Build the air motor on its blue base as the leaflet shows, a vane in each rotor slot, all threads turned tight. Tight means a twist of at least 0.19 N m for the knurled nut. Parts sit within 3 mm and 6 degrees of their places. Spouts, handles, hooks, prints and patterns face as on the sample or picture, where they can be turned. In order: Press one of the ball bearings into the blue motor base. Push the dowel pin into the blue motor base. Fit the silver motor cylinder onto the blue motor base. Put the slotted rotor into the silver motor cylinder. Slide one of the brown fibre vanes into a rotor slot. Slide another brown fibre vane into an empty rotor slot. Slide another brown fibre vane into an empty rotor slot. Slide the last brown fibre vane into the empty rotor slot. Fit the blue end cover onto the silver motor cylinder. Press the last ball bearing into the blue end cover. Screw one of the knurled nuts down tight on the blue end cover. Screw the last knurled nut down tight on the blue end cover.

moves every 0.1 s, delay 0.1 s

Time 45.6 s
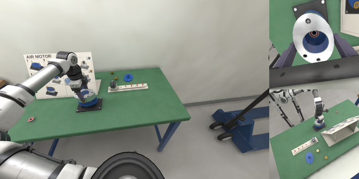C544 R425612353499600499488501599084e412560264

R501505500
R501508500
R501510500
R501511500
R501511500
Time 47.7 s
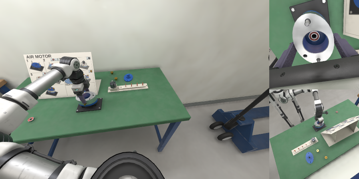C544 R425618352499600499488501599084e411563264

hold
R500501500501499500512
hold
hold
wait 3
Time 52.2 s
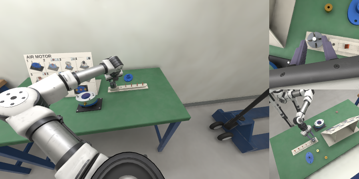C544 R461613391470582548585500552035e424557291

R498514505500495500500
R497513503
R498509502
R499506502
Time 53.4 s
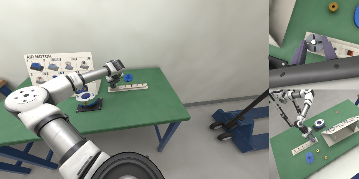C544 R460619393468582547583500556035e425560293

hold
hold
hold
hold
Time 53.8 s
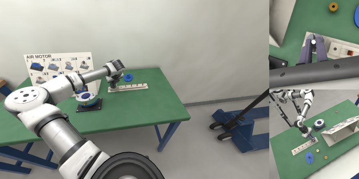C544 R460619393468582547583500556011e424560293

R500496500
R500489500
R498480498
R496476495
R490472487501503500500
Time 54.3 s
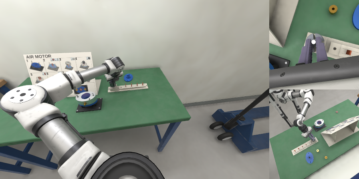C544 R459613392468582547583500556011e424557292

R480469477500506501500
R472468469500508500500
R469470465500509500500
R468472464501510500500
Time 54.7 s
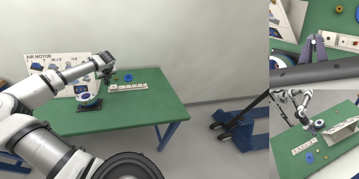C544 R449601380474583550588500547011e417552274

R467475463501510500500
R466478462500509500500
R466482461500509501500
R467491462500509500500
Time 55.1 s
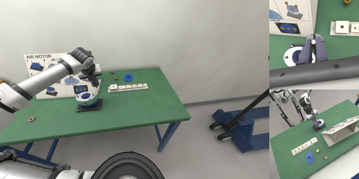C544 R435592365481582553594500534011e411553250

R469503464500509500500
R475513472500507500500
R486521484
R495522494
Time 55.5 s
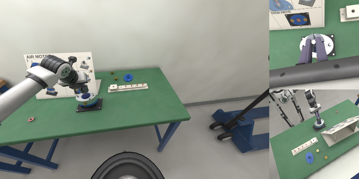C544 R425595354486582555597500525011e410560236

R500516499
R500508499
R500503499
hold
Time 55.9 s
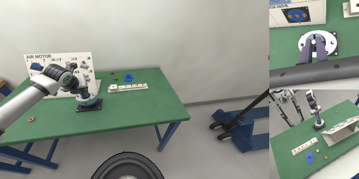C544 R425602353486582555597500525011e409564234

hold
R500499500501500500500
hold
hold
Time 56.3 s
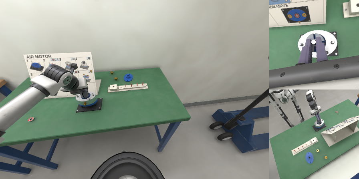C544 R425602353486582555597500525011e409564234

hold
R501501500500499500500
R501503500
R500504500
R500505499
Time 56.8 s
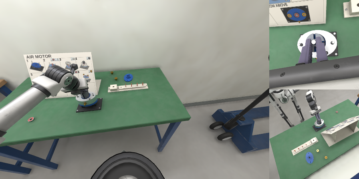C544 R425603353486582555597500526011e409565234

R500505499
R501504499
R500504500
R500504500
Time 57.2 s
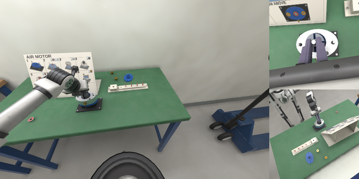C544 R425606353486582555597499526011e409566234

R500505499
R500505499
R500504499
R500505500
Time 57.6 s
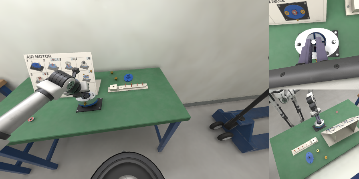C544 R425608353486582555597500526011e409567234

R500507500
R500507500
R500508500
R500508500
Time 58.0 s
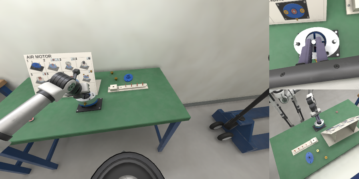C544 R425610353486582555597500526011e408568234

R500508500
R500508500
R500508500
R500508500
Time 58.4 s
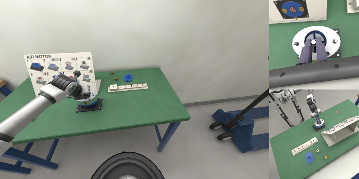C544 R425612353486582556597499526011e408569234

R500508500
R500511500
R500500500500500500500
hold
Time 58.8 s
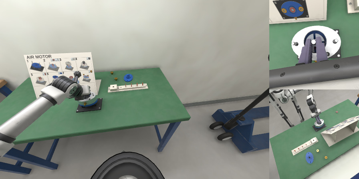C544 R425613353485581557597500526011e408570233

hold
R500500500499500500500
hold
hold
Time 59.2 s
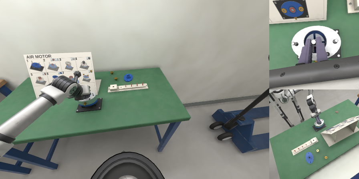C544 R425613353485581556597500526011e408570233

R500499500500500500500
hold
hold
hold
R500499500500500500513
R500500500
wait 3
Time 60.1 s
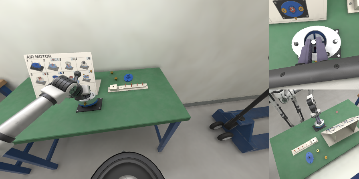C544 R425612353485581556597500526024e408570233

hold
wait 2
R500491500499500500500
R503482502499500500496
R517479511499501500500
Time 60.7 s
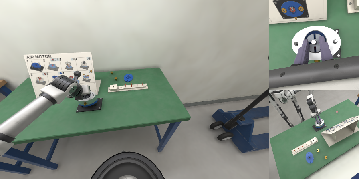C544 R425610353485582555597500526024e409567234

R532484521500502499500
R542493528500503500500
R546503530500503500500
R546509530499503500500
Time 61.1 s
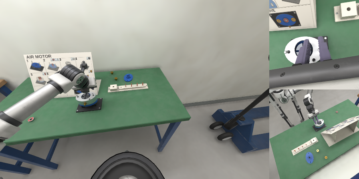C544 R439605362487582555597500523020e409563250

R546511530499503500500
R546513530500504500500
R545514529500504500500
R544516529500503500500
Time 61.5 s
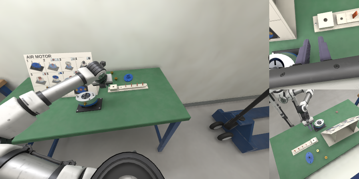C544 R458610374490583555598500518020e413562270

R544517529500503500500
R542517527500503499500
R537517525500503499500
R530515520
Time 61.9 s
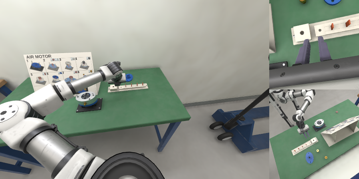C544 R476617386493583555599500514020e420566289

R522513515500502500500
R514509510
R508506506
R504503503
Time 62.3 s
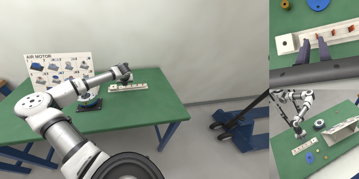C544 R485622392494583555599500512020e424568296

R502501502
hold
hold
R500500500
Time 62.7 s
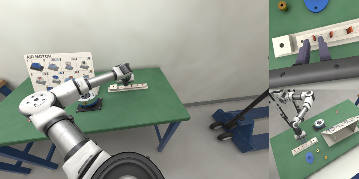C544 R485623392494583555599500512020e425568297

hold
R500501501
R499506504501499500500
R499510506
R499510506501499501500
R499508505
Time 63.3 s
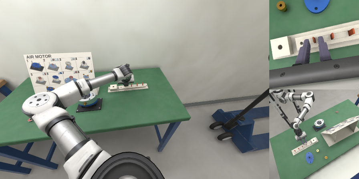C544 R485626394493583556599500513020e426570298

R499505503
R499502502
hold
R500500500
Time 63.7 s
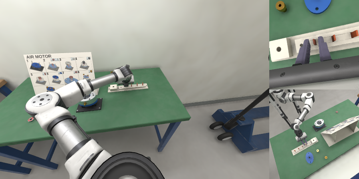C544 R485627395492582556599500513020e426571298

hold
hold
R500500500500500500480
hold
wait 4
